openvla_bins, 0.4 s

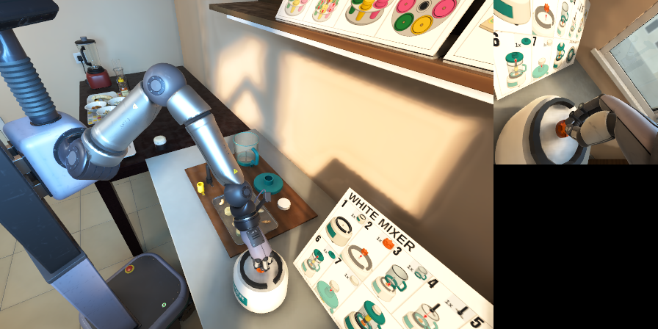R 39 254 641, 2 78 62, 47 54 -70, 0, tips 12 35 102, 19 42 104, 5 43 103, -8 34 50. Base. Camera 726, -1 -78 -62

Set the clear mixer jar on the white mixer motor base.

128 127 128 128 128 128 0 128 123 130 129 130 129 128 129 129 128 128 132 128 128 128
